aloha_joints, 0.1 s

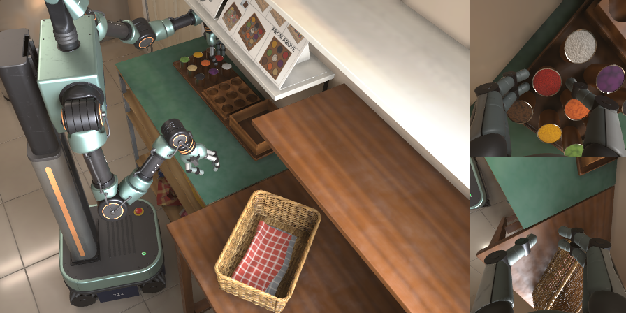R joints 0 16 140 20 -112 15, 428 -248 173, 43 7 -90, 90 0 43, 33, tips 0 -26 145, 12 25 147, -12 25 146. L joints 42 30 47 32 -85 39, 617 491 52, 19 -12 -97, -51 -86 1, 57, tips 0 38 146, 12 -37 146, -12 -37 146. Torso joints 709. Base. Camera 247 -1308 1484, 16 63 -76, 97 -22 3
[0.731, 0.528, 0.825, 0.564, -1.485, 0.681, 0.45, 0.000, 0.038, 0.146, 0.012, -0.037, 0.146, -0.012, -0.037, 0.146, 0.002, 0.275, 2.445, 0.343, -1.958, 0.260, 0.26, 0.000, -0.026, 0.145, 0.012, 0.025, 0.147, -0.012, 0.025, 0.146, 0.709, 0.000, 0.000, 0.000]

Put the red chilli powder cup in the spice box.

[0.730, 0.524, 0.808, 0.561, -1.466, 0.675, 0.46, 0.000, 0.038, 0.145, 0.012, -0.037, 0.146, -0.012, -0.037, 0.146, 0.001, 0.276, 2.445, 0.343, -1.958, 0.260, 0.27, 0.000, -0.026, 0.145, 0.012, 0.025, 0.147, -0.012, 0.025, 0.146, 0.709, 0.000, 0.000, 0.000]
